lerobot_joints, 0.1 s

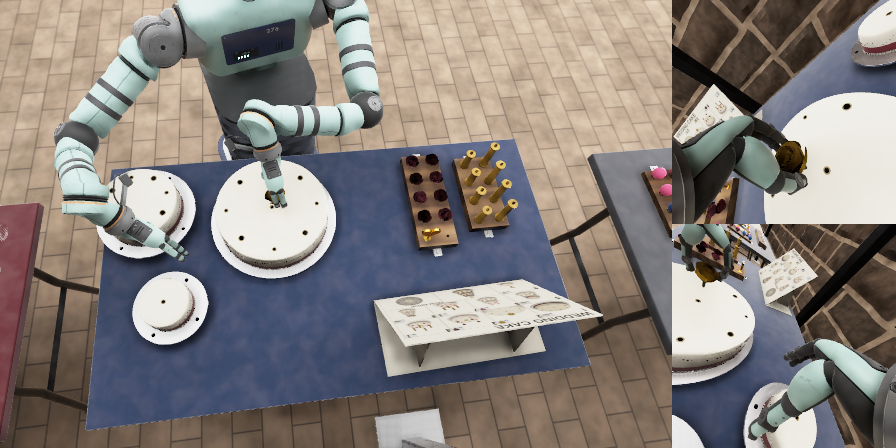R joints 42 65 2 94 118 -103 18, 550 -364 194, -7 11 -99, 81 59 1, 81, tips 13 -10 103, 18 89 104, 3 90 105. L joints 85 12 -55 98 86 -141 136, 500 -93 162, 1 1 -100, -100 -2 -1, 40, tips 13 -13 105, 17 -65 106, 3 -65 105. Torso joints 151. Base. Camera 991 -173 1117, -35 19 -92, 37 93 5
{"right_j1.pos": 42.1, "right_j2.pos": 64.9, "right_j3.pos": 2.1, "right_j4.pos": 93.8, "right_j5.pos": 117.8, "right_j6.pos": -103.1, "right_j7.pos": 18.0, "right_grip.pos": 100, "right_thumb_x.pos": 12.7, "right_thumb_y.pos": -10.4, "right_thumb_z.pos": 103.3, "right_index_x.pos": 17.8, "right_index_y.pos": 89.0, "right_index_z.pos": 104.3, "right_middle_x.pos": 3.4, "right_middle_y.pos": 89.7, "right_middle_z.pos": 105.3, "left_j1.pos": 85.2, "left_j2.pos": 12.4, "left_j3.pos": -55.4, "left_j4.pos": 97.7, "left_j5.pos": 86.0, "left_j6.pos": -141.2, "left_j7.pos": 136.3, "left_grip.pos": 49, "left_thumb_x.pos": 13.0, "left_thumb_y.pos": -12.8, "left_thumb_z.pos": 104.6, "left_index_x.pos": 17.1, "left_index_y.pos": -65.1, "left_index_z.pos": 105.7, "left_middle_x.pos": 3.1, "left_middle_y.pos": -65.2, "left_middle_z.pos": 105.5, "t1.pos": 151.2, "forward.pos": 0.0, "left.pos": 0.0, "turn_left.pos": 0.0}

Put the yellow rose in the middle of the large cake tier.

{"right_j1.pos": 42.1, "right_j2.pos": 64.9, "right_j3.pos": 2.0, "right_j4.pos": 93.8, "right_j5.pos": 117.8, "right_j6.pos": -103.0, "right_j7.pos": 18.0, "right_grip.pos": 100, "right_thumb_x.pos": 12.6, "right_thumb_y.pos": -10.3, "right_thumb_z.pos": 103.3, "right_index_x.pos": 17.8, "right_index_y.pos": 89.0, "right_index_z.pos": 104.3, "right_middle_x.pos": 3.4, "right_middle_y.pos": 89.6, "right_middle_z.pos": 105.3, "left_j1.pos": 86.9, "left_j2.pos": 11.9, "left_j3.pos": -59.0, "left_j4.pos": 96.4, "left_j5.pos": 84.3, "left_j6.pos": -135.6, "left_j7.pos": 135.4, "left_grip.pos": 31, "left_thumb_x.pos": 13.7, "left_thumb_y.pos": -22.7, "left_thumb_z.pos": 103.5, "left_index_x.pos": 16.9, "left_index_y.pos": -58.8, "left_index_z.pos": 105.1, "left_middle_x.pos": 3.2, "left_middle_y.pos": -62.1, "left_middle_z.pos": 104.9, "t1.pos": 151.1, "forward.pos": -0.1, "left.pos": 0.0, "turn_left.pos": 0.0}
